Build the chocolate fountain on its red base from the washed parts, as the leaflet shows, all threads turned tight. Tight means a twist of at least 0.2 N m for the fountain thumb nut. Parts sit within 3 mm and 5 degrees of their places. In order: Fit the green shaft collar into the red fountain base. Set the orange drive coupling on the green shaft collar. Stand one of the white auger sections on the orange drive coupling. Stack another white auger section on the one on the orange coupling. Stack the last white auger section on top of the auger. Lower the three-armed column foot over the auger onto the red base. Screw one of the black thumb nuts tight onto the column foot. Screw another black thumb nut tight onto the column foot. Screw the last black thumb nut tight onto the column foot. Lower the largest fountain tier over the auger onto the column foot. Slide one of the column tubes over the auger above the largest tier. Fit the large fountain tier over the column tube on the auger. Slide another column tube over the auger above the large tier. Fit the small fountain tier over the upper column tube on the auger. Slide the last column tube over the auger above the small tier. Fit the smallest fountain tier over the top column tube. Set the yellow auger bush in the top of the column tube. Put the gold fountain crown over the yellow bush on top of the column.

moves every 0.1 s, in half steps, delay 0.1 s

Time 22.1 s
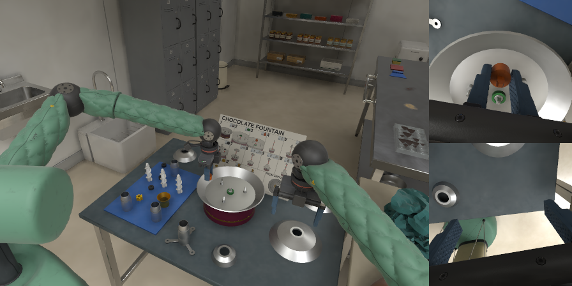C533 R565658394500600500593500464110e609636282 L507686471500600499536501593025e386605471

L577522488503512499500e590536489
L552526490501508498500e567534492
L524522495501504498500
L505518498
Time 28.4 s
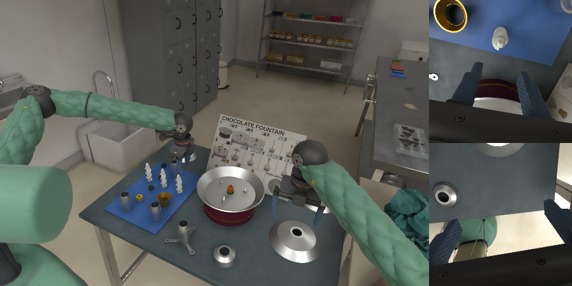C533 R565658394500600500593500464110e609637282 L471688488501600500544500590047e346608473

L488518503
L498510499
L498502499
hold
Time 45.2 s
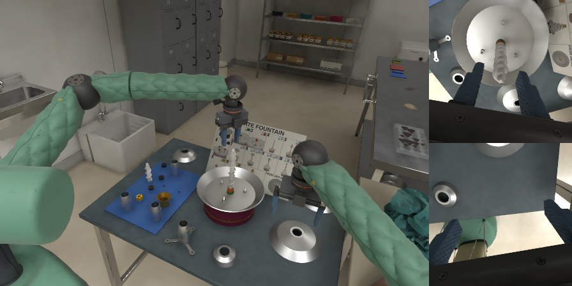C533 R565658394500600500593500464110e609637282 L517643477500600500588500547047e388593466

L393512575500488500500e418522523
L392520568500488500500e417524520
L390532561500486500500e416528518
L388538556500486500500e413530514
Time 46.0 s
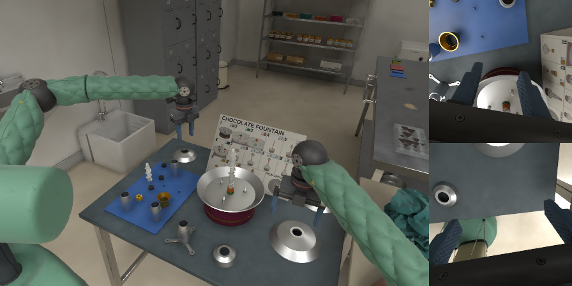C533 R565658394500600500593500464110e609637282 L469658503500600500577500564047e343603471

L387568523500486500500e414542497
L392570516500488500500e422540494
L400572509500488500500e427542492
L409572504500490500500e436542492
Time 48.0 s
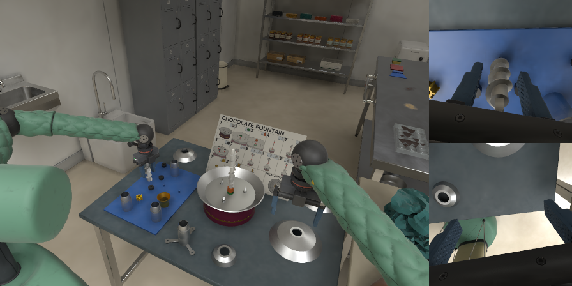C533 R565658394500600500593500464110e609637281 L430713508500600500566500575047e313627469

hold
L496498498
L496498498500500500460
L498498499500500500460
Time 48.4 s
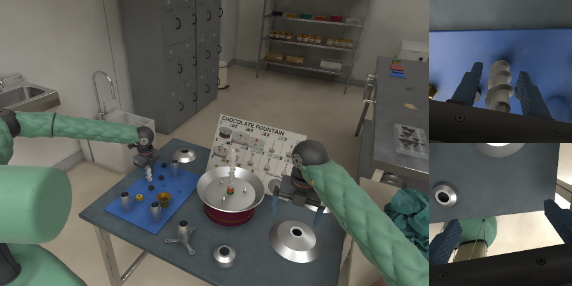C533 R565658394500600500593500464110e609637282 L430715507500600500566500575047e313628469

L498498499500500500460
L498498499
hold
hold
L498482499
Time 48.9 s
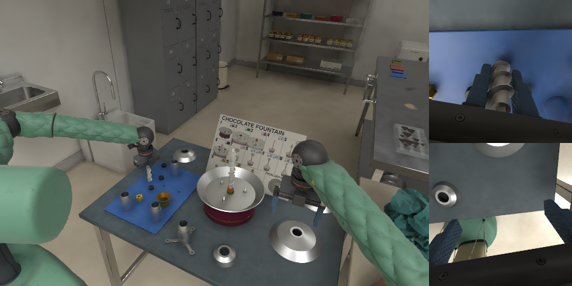C533 R565658394500600500593500464110e609637282 L430715507500600500566500575026e313628469

L499466497
L507454494
L520446489e524480506
L546432481e545470511
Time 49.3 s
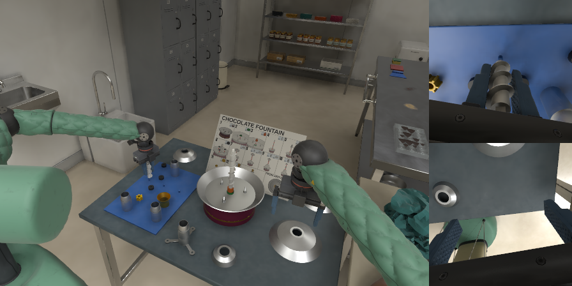C533 R565658394500600500593500464110e609637281 L432706506500600500566500575026e314624468

L569422471e563464515
L581420464e576462516
L587416462e581466516
L589416460e586466514
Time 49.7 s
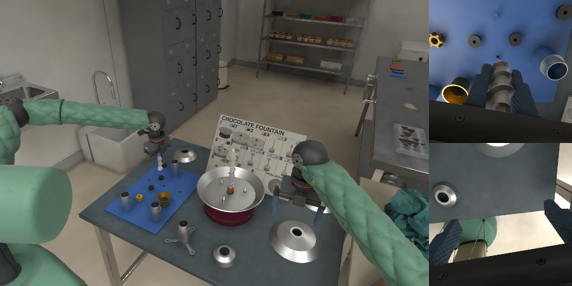C533 R565658394500600500593500464110e609637281 L450688499500600500566500575026e328614471

L589418460e590460509
L592418459e593462506
L595418458e597464503
L595420458e598464499
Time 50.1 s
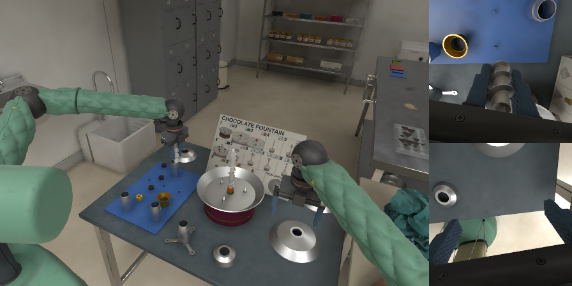C533 R565658394500600500593500464110e609637282 L468673492500600500566500575026e341607472

L593422458e600466496
L593420458e602470492
L595422458e603470488
L595422458e606470483
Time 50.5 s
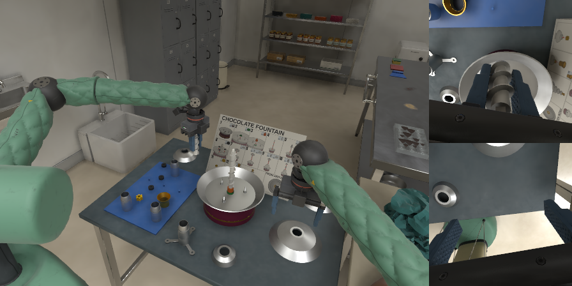C533 R565658394500600500593500464110e609637282 L492654482500600500566500575026e366596469

L595422457e610472478
L595428458e607476475
L592432459e607478470
L580444463e597486473
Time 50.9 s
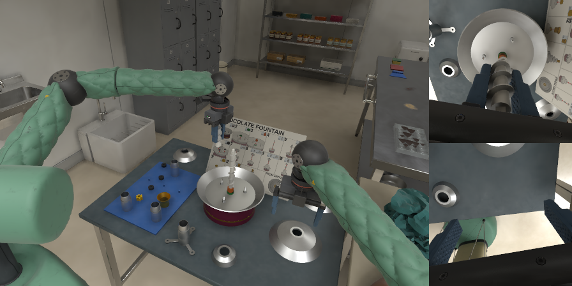C533 R565658394500600500593500464110e609637282 L514638473500600500566500575026e387588464

L563464471e580496476
L536492483
L514516493
L500524500
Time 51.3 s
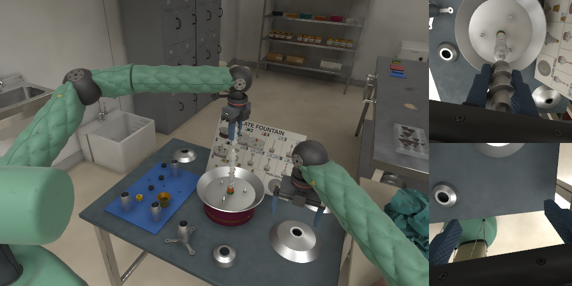C533 R565658394500600500593500464110e609637282 L524636469500600500566500575026e396586460

L496520498
L496510498
L497502497
hold
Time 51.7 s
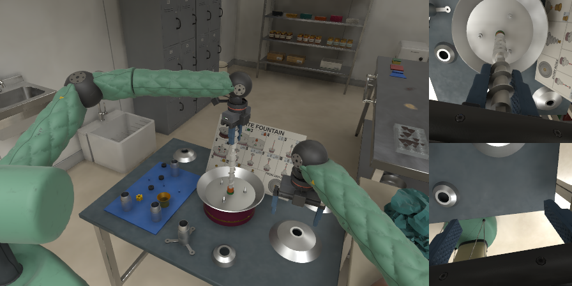C533 R565658394500600500593500464110e609637282 L524640469500600500566500575026e397589462

hold
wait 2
L496496500
hold
hold
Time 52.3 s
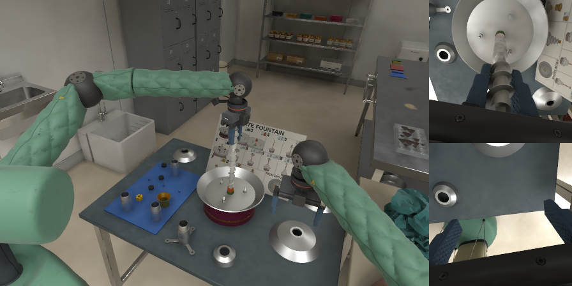C533 R565658394500600500593500464110e609637282 L524640469500600500566500575026e397589462

hold
L498500499
L496502498
L496504498
L496506498
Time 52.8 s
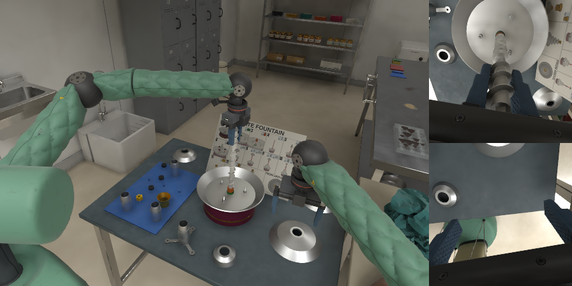C533 R565658394500600500593500464110e609637282 L524641469500600500566500575026e396589462

L496508498
L497508501e515510500
L498506499e515508500
L497504497e515510500
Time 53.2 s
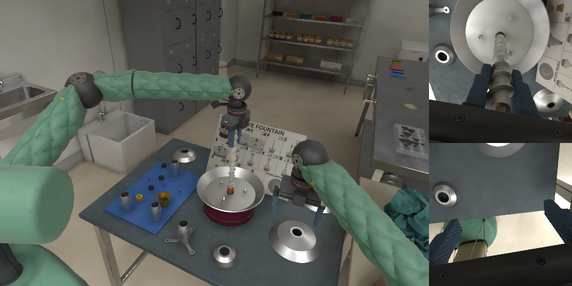C533 R565658394500600500593500464110e609636282 L524643469500600500566500575026e396590462

L496506498
L496504500
L498500499
hold
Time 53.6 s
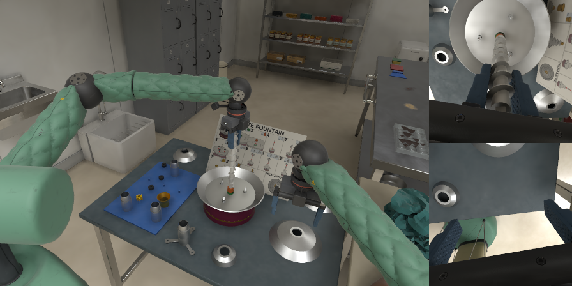C533 R565658394500600500593500464110e609637282 L524644469500600500566500575026e396590462

hold
L496500498
hold
L496500498500500500517
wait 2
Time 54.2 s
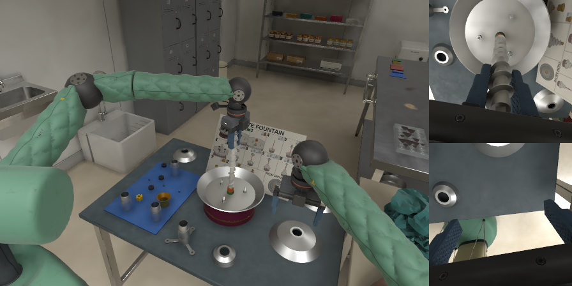C533 R565658394500600500593500464110e609637282 L524644469500600500566500575034e396591462

hold
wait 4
L498496499
hold
hold
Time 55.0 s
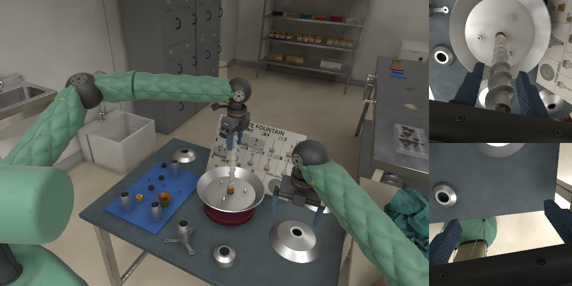C533 R565658394500600500593500464110e609637282 L524645469500600500566500575043e397591462

hold
L496482498
L496462498
L497434497e517482486
L496412498500498500500e520470480
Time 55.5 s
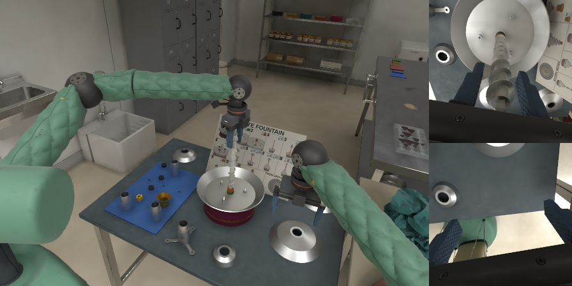C533 R565658394500600500593500464110e609637282 L524639469500600500566500575043e397587461

L493408497501494503500e521468477
L486420498503488503500e516470479
L463454495506476507500e497474486
L436490492509464510523e476476494
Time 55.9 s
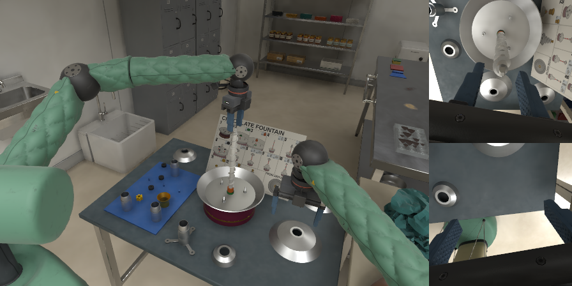C533 R565658394500600500593500464110e609637282 L522623469498600501562500578043e397580457

L414528482510448517500e467478496
L404554471508432526500e472480494
L408568460506422531500e490486493
L416574452503416534500e502494495
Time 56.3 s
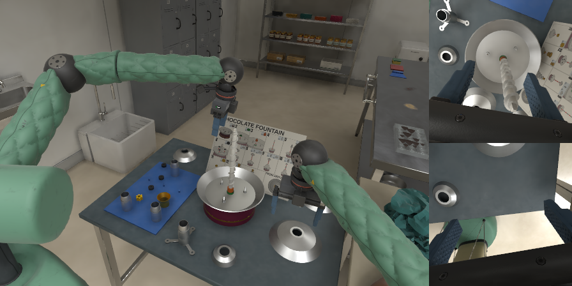C533 R564658394500600500593500464110e609637282 L503630464481598504520500598066e386572455

L429574447498416534500e510502498
L438574442493416532500e510514507
L445574437486414531500e504524515
L451576433481412529500e497532521
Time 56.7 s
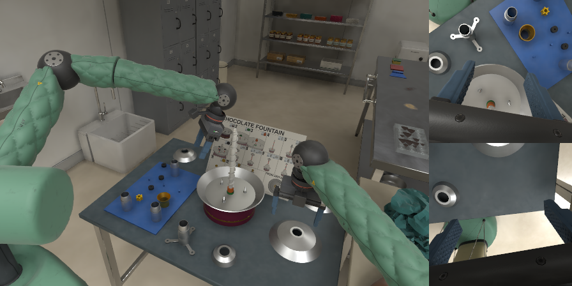C533 R565658394500600500593500464110e609637282 L488647452461590482457500590066e384572455

L461576430476414525500e485540529
L470578428473414521500e468556538
L478582425471416516500e444594558
L485586426469418511500e419636576
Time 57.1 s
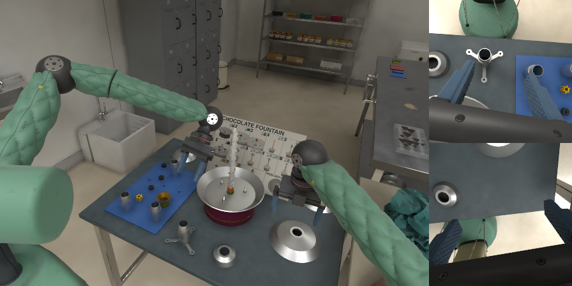C533 R565658394500600500593500464110e609637282 L481662439467579448415500553066e378578460

L490584432469424506500e409662574
L495584441473434501500e410672561
L501574457478450499500e429660543
L504560471486462498500e449638528
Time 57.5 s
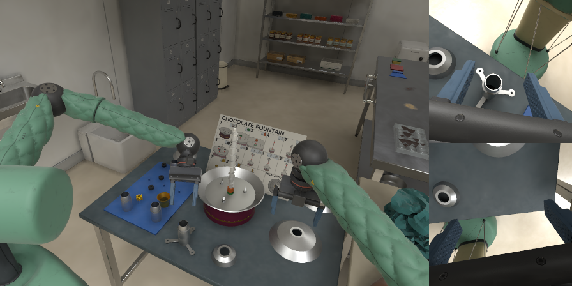C533 R564658395500600500593500464110e609637282 L479681424500564423400499499066e358608474

L505542485492478499500e471600516
L501528494e487566510
L501514498499498497500
hold
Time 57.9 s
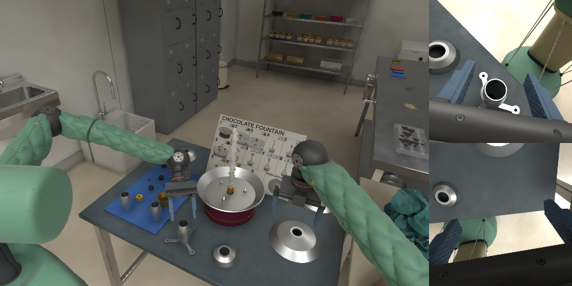C533 R565658394500600500593500464110e609636282 L480692420515558420402499481066e350630478

hold
hold
L496508500e505524502
L496524500e500546504
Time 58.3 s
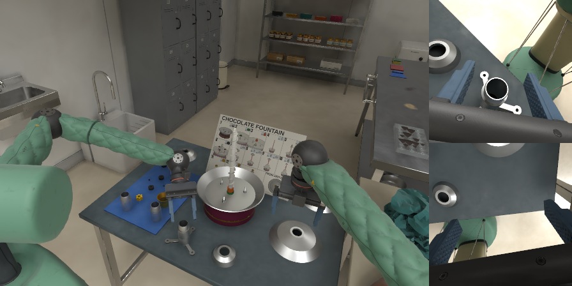C533 R565658394500600500593500464110e609637282 L480693420515558420402500481066e349632478

L496546498e502566505
L498560499e509562504
L498562499e512550503
L499554497e512536503
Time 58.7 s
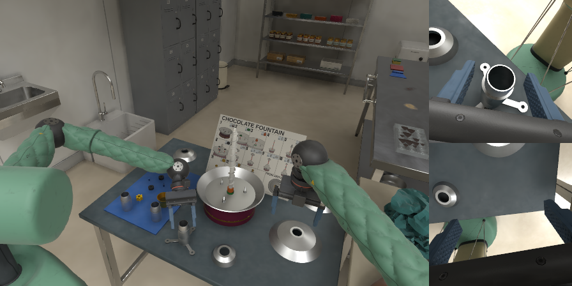C533 R565658395500600500593500464110e609637282 L480705421515558420402500481066e349643478

L497536497e508524501
L496522498e506522501
Re500496509 L498508499e506512501
Le508502501
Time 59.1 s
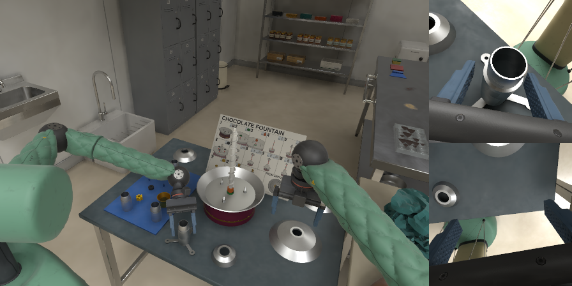C533 R565658394500600500593500464110e609636282 L480711420516558420402500481066e350646479

L498498499
L498494499498500499460
L498496499498500499460
L498500499500500500460
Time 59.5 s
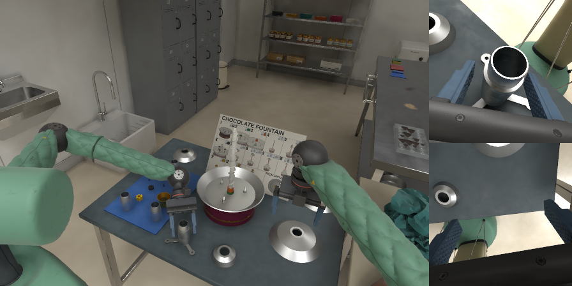C533 R565658394500600500593500464110e609637282 L480711420516557419402500481060e350646479

L498498499501500498460
L498496499501498498490
L498498499500498500490
L498498499500500500490
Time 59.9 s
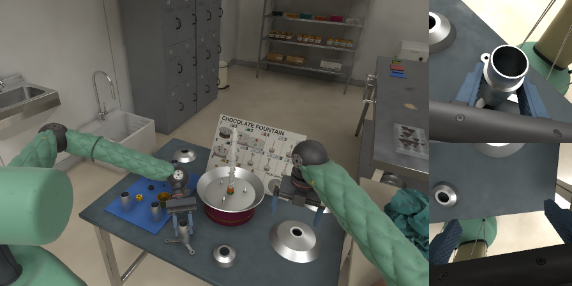C533 R565658394500600500593500464110e609637282 L480711420516557419402500480042e350647479

hold
hold
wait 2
L498482499
L498464499501498498500
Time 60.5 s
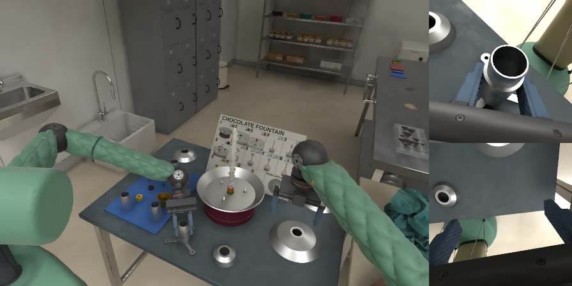C533 R565658394500600500593500464110e609637282 L480710420516557419402500480042e350646479

L501436503500492500500e492470499
L507410505500486500500e488452497
L513388510500480500500e477472497
L519378517500476500500e477484497
